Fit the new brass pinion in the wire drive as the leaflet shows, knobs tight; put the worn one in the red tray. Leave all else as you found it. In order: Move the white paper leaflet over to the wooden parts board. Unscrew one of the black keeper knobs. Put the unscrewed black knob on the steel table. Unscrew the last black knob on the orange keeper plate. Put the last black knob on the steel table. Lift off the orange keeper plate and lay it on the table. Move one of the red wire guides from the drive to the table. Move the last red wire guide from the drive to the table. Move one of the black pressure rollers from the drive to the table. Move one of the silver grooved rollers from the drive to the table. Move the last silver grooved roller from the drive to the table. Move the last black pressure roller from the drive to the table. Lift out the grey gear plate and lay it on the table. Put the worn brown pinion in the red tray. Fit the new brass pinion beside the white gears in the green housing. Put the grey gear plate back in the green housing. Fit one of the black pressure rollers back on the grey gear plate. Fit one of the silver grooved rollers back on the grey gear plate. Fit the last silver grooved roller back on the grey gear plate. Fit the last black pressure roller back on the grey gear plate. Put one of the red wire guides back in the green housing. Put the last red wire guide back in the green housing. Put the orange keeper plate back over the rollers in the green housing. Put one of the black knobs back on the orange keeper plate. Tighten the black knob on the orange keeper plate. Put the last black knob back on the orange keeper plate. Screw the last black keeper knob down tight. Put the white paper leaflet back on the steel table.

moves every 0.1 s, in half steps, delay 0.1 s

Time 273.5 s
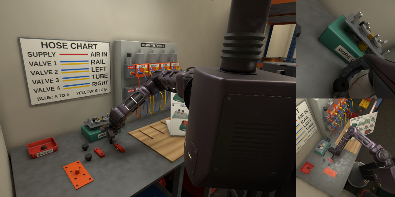C517 R457619444508600504447500585027t513517605i520557606m505558605r492534555l483533550e517536444

R500486497500498500500t500508498i499497499m500497499
R499470498500496500500t500507499i499495499m500495499l500500498
R500450500501488502500t500507499r500500498l500500498
R500436503500476500500r500500498
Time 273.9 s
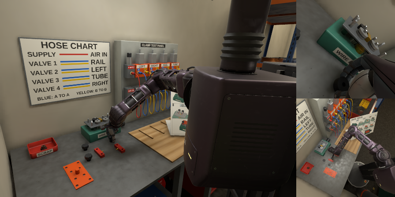C517 R456616444507600505445500584026t513519604i520558605m505557605r492534553l482533548e518535444

R494418512500460500500t501509498r500500498l500500498
R485410524500448500500t501511497r500500498
R474414539500440500500t501512497i500495499m500495498r500500498l501501498
R467426549500438500500r500500498
